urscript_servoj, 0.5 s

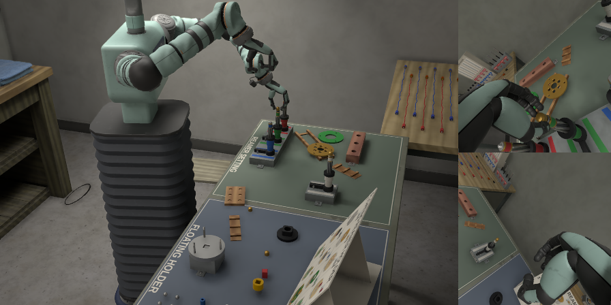R joints 83 90 -49 106 119 -100 70, 456 -333 1392, 0 0 -100, 100 0 0, 14, tips 14 21 91, 14 58 92, 5 36 62. L joints 71 48 -79 104 66 -81 104, 505 110 1080, -1 -1 -100, -100 3 1, 17, tips 13 -25 104, 21 -54 105, 5 -55 105. Torso joints 428. Base. Camera 509 -1816 1952, -9 87 -49, 100 9 -3
servoj([1.4408, 1.5641, -0.8623, 1.8553, 2.0839, -1.7420, 1.2192]) # right
rq_move(211) # right
set_thumb([0.014, 0.021, 0.091]) # right
set_index([0.014, 0.058, 0.092]) # right
set_middle([0.005, 0.036, 0.062]) # right
servoj([1.2461, 0.8291, -1.3864, 1.8174, 1.1557, -1.4116, 1.8160]) # left
rq_move(201) # left
set_thumb([0.013, -0.025, 0.104]) # left
set_index([0.021, -0.054, 0.105]) # left
set_middle([0.005, -0.055, 0.105]) # left
set_torso([0.428])
set_base([0.000, 0.000, 0.0000])

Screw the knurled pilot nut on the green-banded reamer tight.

servoj([1.4432, 1.5630, -0.8629, 1.8586, 2.0840, -1.7447, 1.2244]) # right
rq_move(209) # right
set_thumb([0.014, 0.020, 0.091]) # right
servoj([1.3511, 0.6035, -1.4443, 1.6223, 1.5738, -2.0578, 2.7917]) # left
rq_move(234) # left
set_thumb([0.012, -0.029, 0.104]) # left
set_index([0.020, -0.050, 0.105]) # left
set_middle([0.006, -0.047, 0.105]) # left
set_base([0.000, 0.000, -0.0002])
